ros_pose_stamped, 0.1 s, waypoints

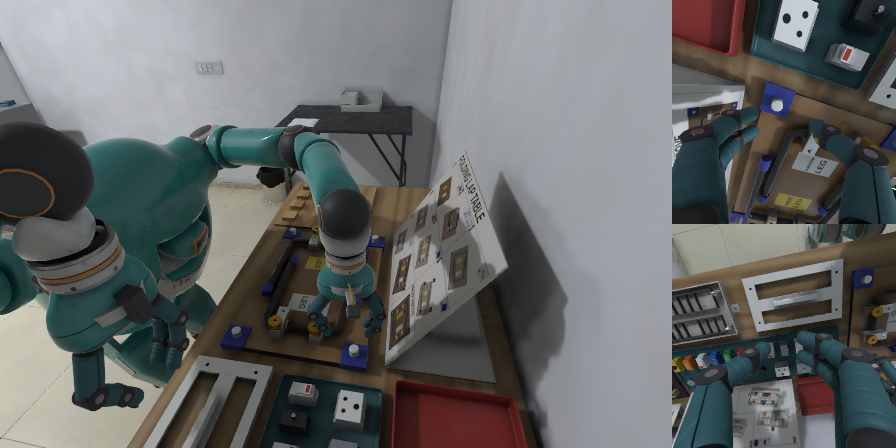R 409 -346 238, 1 0 -100, 1 100 0, 28, tips 0 -23 146, 12 22 146, -12 22 147. L 565 -113 89, 0 0 -100, -94 -35 0, 56, tips 0 37 145, 12 -36 147, -12 -36 147. Base. Camera 676 -485 563, -26 79 -55, 96 29 -4
right_pose: {position: {x: 0.4089, y: -0.3465, z: 0.2381}, orientation: {x: 0.007, y: 1.000, z: 0.000, w: 0.003}}
right_gripper: {position: 0.0281}
right_thumb: {thumb_x: 0.0000, thumb_y: -0.0233, thumb_z: 0.1458}
right_index: {index_x: 0.0115, index_y: 0.0219, index_z: 0.1464}
right_middle: {middle_x: -0.0115, middle_y: 0.0218, middle_z: 0.1468}
left_pose: {position: {x: 0.5646, y: -0.1134, z: 0.0892}, orientation: {x: 0.823, y: -0.569, z: 0.001, w: 0.001}}
left_gripper: {position: 0.0557}
left_thumb: {thumb_x: 0.0000, thumb_y: 0.0371, thumb_z: 0.1453}
left_index: {index_x: 0.0115, index_y: -0.0358, index_z: 0.1466}
left_middle: {middle_x: -0.0115, middle_y: -0.0356, middle_z: 0.1470}
base: {forward: 0.0000, left: 0.0000, turn_left: 0.000}

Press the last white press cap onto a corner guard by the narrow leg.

right_pose: {position: {x: 0.4082, y: -0.3454, z: 0.2376}, orientation: {x: 0.007, y: 1.000, z: 0.004, w: 0.001}}
right_gripper: {position: 0.0274}
right_index: {index_x: 0.0115, index_y: 0.0223, index_z: 0.1463}
right_middle: {middle_x: -0.0115, middle_y: 0.0218, middle_z: 0.1469}
left_pose: {position: {x: 0.5205, y: -0.1060, z: 0.1492}, orientation: {x: 0.820, y: -0.573, z: -0.002, w: -0.001}}
left_gripper: {position: 0.0603}
left_thumb: {thumb_x: 0.0000, thumb_y: 0.0393, thumb_z: 0.1452}
left_index: {index_x: 0.0115, index_y: -0.0384, index_z: 0.1465}
left_middle: {middle_x: -0.0115, middle_y: -0.0381, middle_z: 0.1469}
base: {forward: -0.0002, left: 0.0000, turn_left: 0.000}
